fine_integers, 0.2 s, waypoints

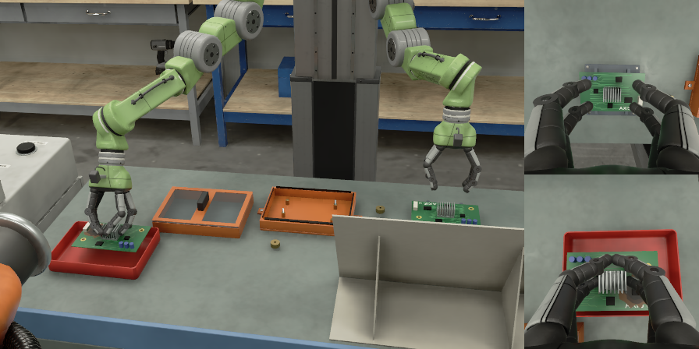R 703 -434 75, 50 0 -86, 0 -100 0, 0, tips 19 -6 146, 18 7 146, -18 27 147, -18 -25 147. L 472 332 119, 24 0 -97, 0 -100 0, 56, tips 19 36 147, 18 -36 147, -18 -36 146, -18 36 147. Base. Camera 1821 212 917, -84 -20 -50, -21 98 -5
70281,-43381,7510,-30318,-36,-8164,0,1858,-568,14596,1842,734,14619,-1842,2716,14679,-1842,-2514,14673,47220,33160,11914,31156,-63,3770,5586,1882,3602,14695,1842,-3583,14652,-1842,-3598,14646,-1842,3563,14659,0,0,0

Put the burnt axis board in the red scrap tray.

70242,-43340,5094,-30339,-40,-8180,0,1858,-371,14483,1842,317,14452,-1842,2081,14550,-1842,-1964,14544,47226,33144,11920,31144,-61,3766,5597,1882,3626,14698,1842,-3548,14628,-1842,-3544,14648,-1842,3562,14658,5,0,-1
